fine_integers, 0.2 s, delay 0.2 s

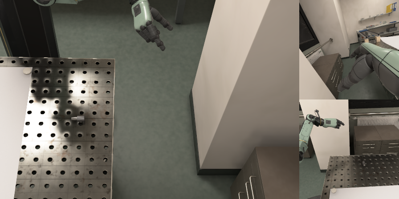R 582 184 234, 74 27 -61, 45 -88 17, 76, tips 20 -10 148, 20 117 150, 8 53 90, -13 48 80. Camera 1191 -645 1339, -34 44 -83, 72 69 6
58194,18368,23415,-26636,-7629,-13506,7574,1968,-1007,14836,1997,11697,15012,770,5256,8982,-1312,4817,8011

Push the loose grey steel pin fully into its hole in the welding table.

57339,10896,22660,-28701,-8895,-9792,5220,1977,737,14879,1998,9991,15003,774,5256,8966,-1307,4788,8011
